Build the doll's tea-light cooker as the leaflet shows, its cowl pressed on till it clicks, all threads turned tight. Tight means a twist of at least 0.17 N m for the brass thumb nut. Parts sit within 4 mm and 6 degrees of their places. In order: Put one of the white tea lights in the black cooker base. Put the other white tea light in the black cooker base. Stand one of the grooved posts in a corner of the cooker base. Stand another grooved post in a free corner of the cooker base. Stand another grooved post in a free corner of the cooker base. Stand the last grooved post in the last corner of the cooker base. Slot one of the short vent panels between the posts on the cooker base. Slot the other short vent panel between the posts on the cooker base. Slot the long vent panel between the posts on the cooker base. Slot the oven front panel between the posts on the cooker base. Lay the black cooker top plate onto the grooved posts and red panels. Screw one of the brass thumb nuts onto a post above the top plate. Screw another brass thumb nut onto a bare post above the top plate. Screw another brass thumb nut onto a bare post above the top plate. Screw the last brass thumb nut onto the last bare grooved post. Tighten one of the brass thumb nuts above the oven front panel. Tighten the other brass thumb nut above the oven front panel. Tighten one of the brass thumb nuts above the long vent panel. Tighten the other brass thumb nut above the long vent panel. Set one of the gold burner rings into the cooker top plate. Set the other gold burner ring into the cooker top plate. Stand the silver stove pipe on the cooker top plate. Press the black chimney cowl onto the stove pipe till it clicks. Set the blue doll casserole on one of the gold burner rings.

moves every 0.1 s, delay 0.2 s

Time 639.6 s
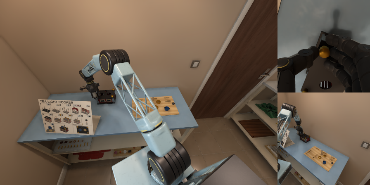C544 R393688435500600500469500595019t500479676i530512676m500521679r470511676e470559372

R498499499500550500500r500501500
R498499499500550500500t500507497i500501500m500490497
R498499499500550500500
R498499500500550500500m500489497
R499499500500550500500
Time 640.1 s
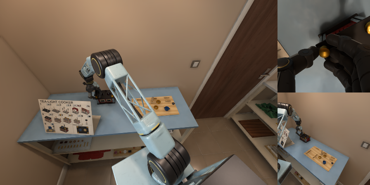C544 R393688435500600500555500584019t500479676i530513677m500521679r470512676e463557365

R499499500500550500500t500508497i500499500m500488496r500499500
R499499500500549500500t500509497e487501488
R500499500500549500500m500488496
R500499500500549500500m500487496
R500499499500550500500t500508497
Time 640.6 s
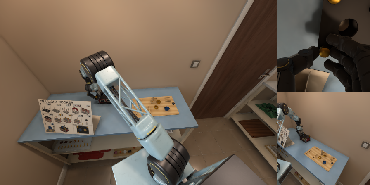C544 R392688435500600500600500509019t500479675i530513676m500522679r470512676e455558358

R500499499500550500500m500488496
R500499499500540500500t500507497
R500499499500521500500r500501500
Rm500489496
R500499499500501500500
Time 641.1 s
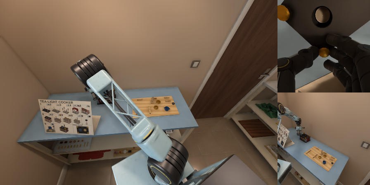C544 R392688435500600500573500431019t500479676i530513676m500521679r470511676e448560351

hold
Rt500510497r500499500
R500499499500499500500t500505498m500494498
Rt500501500m500499500r500499500
Rt500499500i500501500m500501500r500501500e497501497
Rt500499500r500502500
R500498499t500499500i500502500m500501500r500503500e495501495
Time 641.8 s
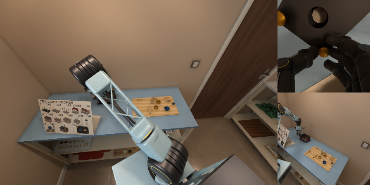C544 R392688435500600500568500427020t500478676i530513676m500521679r470511676e447560351

R501494500t500499500i500502500m500501500
R501490500t500496499i500505500m500504499r500505500
R501486500t500493499i500510501m500505499r500510501
R500485500t500495499i500510501r500511501
R500486500t500498500i500507501m500502500r500508501
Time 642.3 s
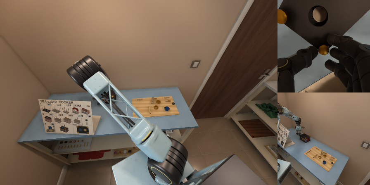C544 R392686435500600500569500427024t500476676i530515676m500523679r470514676e446559349

R500490500i500504501r500504501
Rr500502501
R500499500
hold
hold
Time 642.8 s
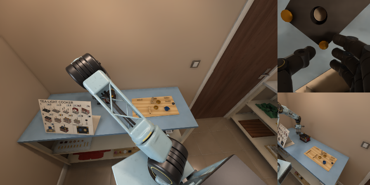C544 R392680435500600500569500427033t500471675i530526678m500527678r470525678e447557347

Rt500498502i500504501m500502501r500504501
Rt500485505i500524505m500516504r500524505
Rt500461507i500556502m500538505r500556502
Rt500447501i500580485m500551500r500580485
Rt500453496i500569476m500546495r500569476
Rt500472494i500535484m500528494r500535483
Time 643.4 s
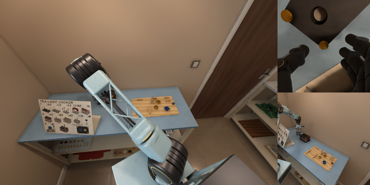C544 R392680435500600500569500427082t500448683i530566684m500553684r470566684e447557347

Rt500484495i500516489r500516489
Rt500490497i500509492r500510492
Rt500495498i500505495
R500500500500492500500t500502499i500506494m500497500
R500499500500475500500t500507500m500493500
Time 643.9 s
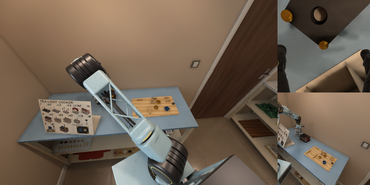C544 R392680435500600500569500427152t500409677i530618662m500590678r470620660e447557347

R501499500500461500500t500509499m500491500
R501499501500455500500t500509499m500490499
R501499500500455500500t500509499m500490499
R500499500500455500500t500508500m500490500
R500499500500455500500t500507500m500490500
